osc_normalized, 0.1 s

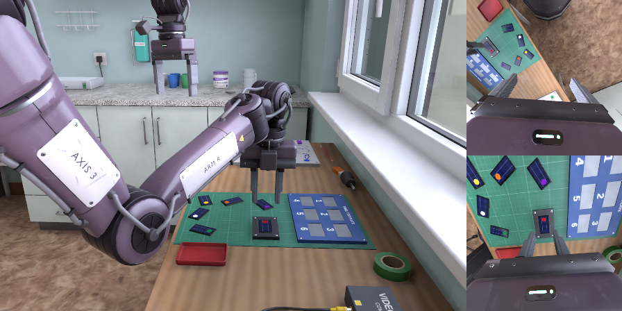R 558 -148 80, 0 0 -100, 70 -71 0, 37. L 540 147 270, -2 -7 -100, -13 99 -7, 110. Camera 40 -611 417, 64 70 -33, 74 -67 0

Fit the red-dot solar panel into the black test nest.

done
